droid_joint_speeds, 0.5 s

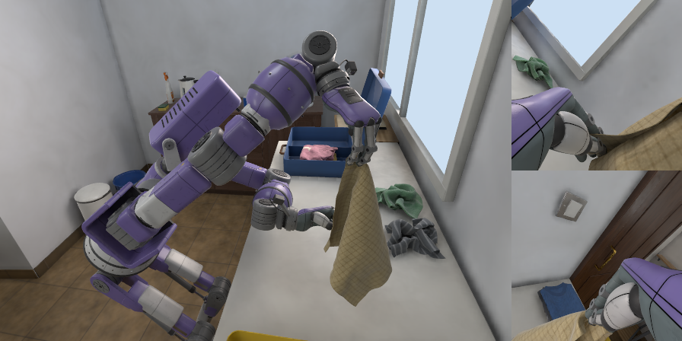R joints 163 1 -83 34 56 -116 66, 622 -131 412, 8 -11 -99, 61 -78 14, 0, tips 14 46 124, 22 49 125, 6 54 126, -13 47 122. L joints 103 9 -73 107 -11 -98 156, 620 -87 170, 81 -54 -21, -55 -83 0, 0, tips 15 -43 125, 22 -53 126, 3 -47 125, -13 -47 121. Torso joints 282. Base. Camera 555 -680 690, -23 84 -49, 97 22 -7

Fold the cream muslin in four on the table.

[-0.01, 0.15, 0.08, 0.21, 0.04, 0.07, -0.06, 1.00, 0.000, 0.000, 0.000, 0.000, 0.000, 0.000, 0.000, 0.000, 0.000, 0.000, 0.000, 0.000, 0.06, 0.12, 0.06, 0.16, 0.17, -0.01, -0.21, 0.99, 0.000, 0.000, 0.000, 0.000, 0.000, 0.000, 0.000, 0.000, 0.000, 0.000, 0.000, 0.000, 0.000, 0.000, 0.000, 0.000]
